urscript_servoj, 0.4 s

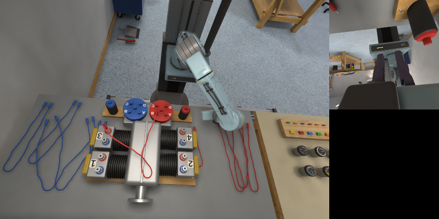R joints 12 54 49 85 -62 114 -6, 514 127 164, -58 -13 -80, 19 -98 2, 21. Torso joints 576. Base. Camera 901 -174 883, -47 7 -88, -4 99 10
servoj([0.2181, 0.9352, 0.8547, 1.4859, -1.0779, 1.9839, -0.1114])
rq_move(182)
set_torso([0.576])
set_base([0.000, 0.000, 0.0000])

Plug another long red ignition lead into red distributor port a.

servoj([0.0056, 1.1085, 0.7984, 1.2855, -1.0878, 2.0312, -0.0916])
